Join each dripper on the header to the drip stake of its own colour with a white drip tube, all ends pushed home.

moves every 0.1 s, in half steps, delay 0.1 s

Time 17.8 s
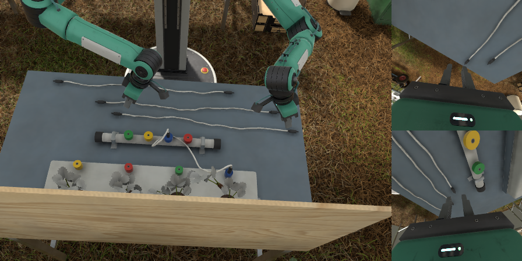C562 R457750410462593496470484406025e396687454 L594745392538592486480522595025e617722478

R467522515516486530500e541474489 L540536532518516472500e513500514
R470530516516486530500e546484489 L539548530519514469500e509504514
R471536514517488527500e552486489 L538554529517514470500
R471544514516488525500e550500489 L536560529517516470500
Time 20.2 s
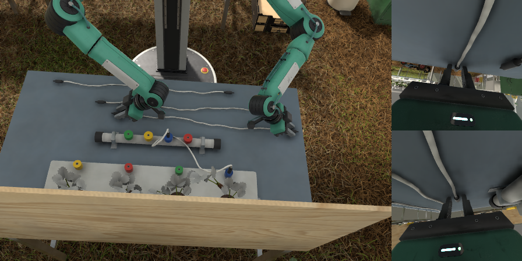C562 R444777415430571505492500400025e413690451 L611778402571571495508500600025e621728485

hold
hold
L498498501
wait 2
R497484499498502496500 L490486502498498505500
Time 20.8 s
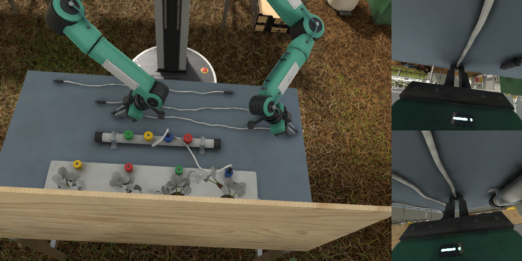C562 R444777415429571506492500400010e413690450 L611778402571571495508500600011e621728485

R496464497494504492500 L480470500495496509500
R491436491490508485500 L463444502490492516500e500484491
R487416486486512480500 L446428503489488523500
R483416479484516476500 L428428503487484528500
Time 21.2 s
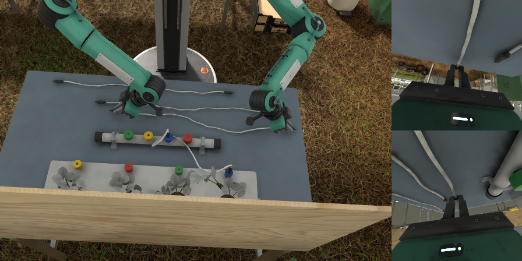C562 R443768413435576504488496401010e408685451 L606771402564576494504505600010e622726485

R483430473484518475500 L413444503487484528500e480500476
R480444467481518474500 L403460501485484529500e480488472
R479454466480518472500 L396470500485484529500e483474468
R477460465480518472500 L391478503486482531500e485466467
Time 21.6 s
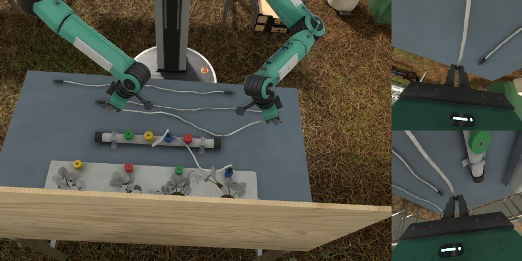C562 R440754407451587501474486404010e396676455 L588760402547588492490514598010e619724481

R476468463481518474500 L388480502486484531500e475488470
R475470461481518474500 L387480500486484531500e466512474
R478472462480516472500 L390484501486484531500e460524477
R478472462480516472500 L390482501486484531500e458526478
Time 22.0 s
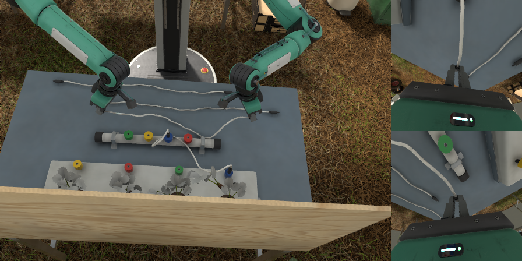C562 R435748398469595493458480411010e385674460 L565756403528595488474520594010e615722475

R478472462481516474500 L390480501485484529500e457526478
R475472461481518474500 L390480501485484529500e454526478
R477470460480518472500 L389480499485484529500e452526478
R478470462480516472500 L391480499485484529500e447532481
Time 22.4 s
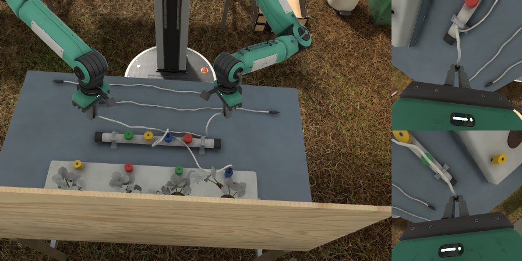C562 R430742390486597482443478421010e375674465 L541752403509598480458522588010e606727471

R478470462480516472500 L389478499485484529500e420568489
R477470460480518472500 L390478501486484531500e381606501
R477470460481518474500 L392480500485484529500e358616514
R479470459481518474500 L394482499485484529500e348600521
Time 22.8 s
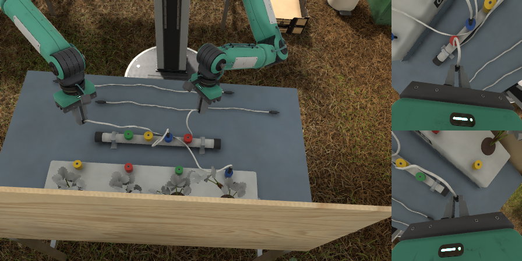C562 R425736381503595469430480432010e367676471 L518748402490595471443519580010e589741469

R479474461481518474500 L395480499484484527500e351580526
R481476460480516472500 L397482498485484529500e356564533
R484480461480516472500 L401486496485482529500e365552542
R487488459480518472500 L412498491485482529500e380544550
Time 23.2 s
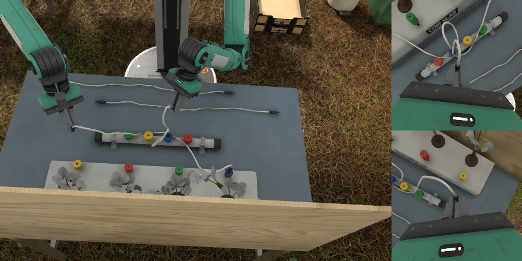C562 R420731372517588455418486444010e362679475 L495744402474588459431512571010e558758474

R492500460479518474500 L425512487484484527500e398542560
R504520461480516476500 L446534479484486527500e411542569
R510538464483514477500 L464546475485486525500e426538573
R514540473487512482500 L481544478489488519500e453526555
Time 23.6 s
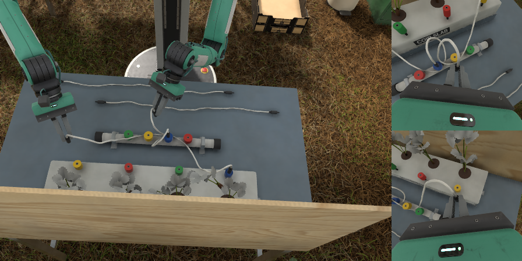C562 R419733363525576441410495456010e359685476 L481748398463576447421504561010e535768487

R512528483491508486500 L489530485493492512500
R508512494495504494500 L497514493
hold
L504498503498500501500
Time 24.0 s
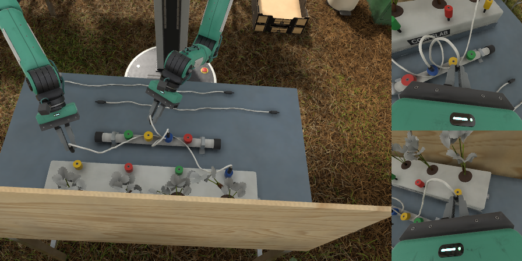C562 R421739360528571435408500461010e360690476 L478754395460571442418500557010e529772495

hold
L501498502
hold
hold
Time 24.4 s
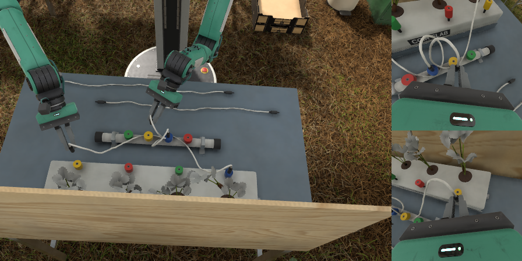C562 R421739360528571435408500461010e360690476 L478754395460570442418500557010e529772496

R504496503 L504498503
R505496502 L505498502
R505496502
hold
hold
